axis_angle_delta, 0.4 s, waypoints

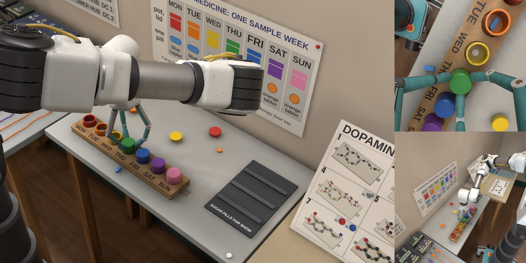R 399 -81 852, 0 0 -100, 99 -17 0, 32, tips 0 -23 198, 20 12 199, -19 11 199. Base. Camera -352 -718 1805, 64 36 -68, 51 -86 2

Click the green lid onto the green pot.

position: 0.0 0.0 -0.1; gripper: 3.8; thumb: 0.0 -0.3 0.0; index: 0.3 0.2 0.0; middle: -0.3 0.2 0.0
base: 0.0 0.0 0.0
